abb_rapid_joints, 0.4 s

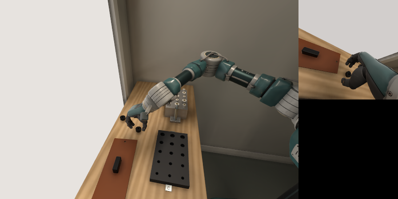R joints 101 46 -103 96 -118 74 -104, 634 -194 960, -2 -1 -100, 94 -35 -1, 44, tips 15 17 124, 24 76 125, 6 76 126, -10 41 66, -22 39 59. Torso joints 640. Base. Camera 545 248 1439, 6 -81 -59, -100 -6 -1
MoveAbsJ [101.3,45.7,-102.7,96.0,-118.2,74.4,-104.0], vmax, fine, tool0;
g_MoveTo 43.8;
Set_thumb [15.1,17.1,124.3];
Set_index [24.2,76.0,125.5];
Set_middle [6.0,75.9,125.5];
Set_ring [-10.1,40.5,65.5];
Set_little [-21.5,38.7,59.2];
Set_torso [640.0];
Set_base [0.0,0.0,0.0];

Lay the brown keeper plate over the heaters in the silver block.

MoveAbsJ [96.7,33.3,-101.4,84.0,-117.7,66.4,-112.1], vmax, fine, tool0;
Set_thumb [15.2,16.6,124.3];
Set_index [24.2,76.0,125.4];
Set_middle [6.0,75.8,125.4];
Set_ring [-10.1,40.5,65.6];
Set_little [-20.6,38.8,58.9];
Set_base [-0.2,-0.2,0.0];
